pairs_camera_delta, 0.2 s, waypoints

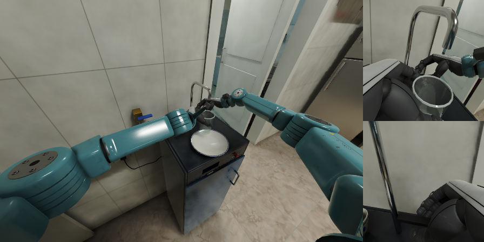R 99 -45 682, -67 70 24, -39 -61 69, 26, tips 15 27 124, 21 68 125, 4 68 125. L 108 -5 541, 75 30 58, 36 55 -75, 56, tips 15 -11 124, 21 -82 125, 4 -82 125. Camera 417, 0 -81 -59

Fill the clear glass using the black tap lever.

R: position x=+6 y=+7 z=-10 rotation rx=+0.0 ry=+0.8 rz=+0.6 grip=+1 thumb thumb_x=+0 thumb_y=-1 thumb_z=+0 index index_x=+0 index_y=+0 index_z=+0 middle middle_x=+0 middle_y=+0 middle_z=+1 | L: position x=+0 y=+0 z=+0 grip=-15 thumb thumb_x=+2 thumb_y=-27 thumb_z=-5 index index_x=-1 index_y=+18 index_z=-3 middle middle_x=+0 middle_y=+10 middle_z=-2
